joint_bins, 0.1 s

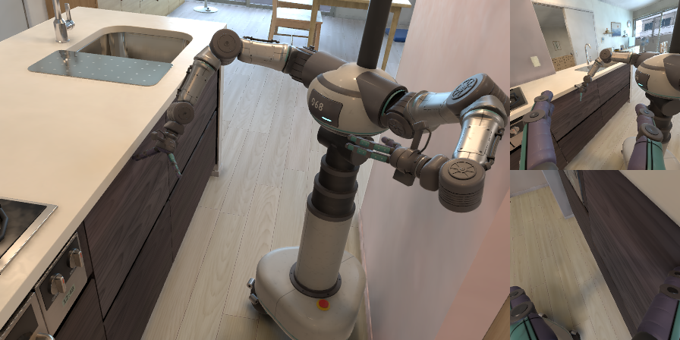R joints 108 32 27 79 -18 -3 51, 494 -209 291, 62 28 -73, 42 -91 1, 83, tips 0 -73 78, 8 73 80, -8 73 79. L joints 152 48 -9 68 41 -110 -34, 309 294 584, 1 -100 -7, -97 1 -22, 83, tips 0 50 96, 8 -49 97, -8 -49 97. Torso joints 214. Camera 879 684 944, -53 -65 -55, -80 59 7

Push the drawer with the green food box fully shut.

127 128 129 127 128 127 128 255 128 128 128 128 128 129 128 128 128 128 128 128 128 128 128 128 255 128 128 128 128 128 128 128 128 128 128
